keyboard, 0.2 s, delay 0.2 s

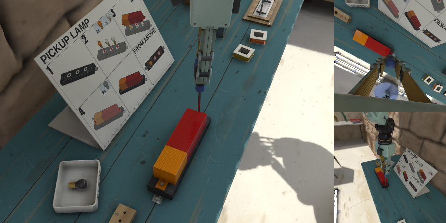R 89 595 670, 0 100 0, 4 0 100, 32. Camera 801, 0 75 67, 100 0 0

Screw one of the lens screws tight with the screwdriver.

> e18 x9
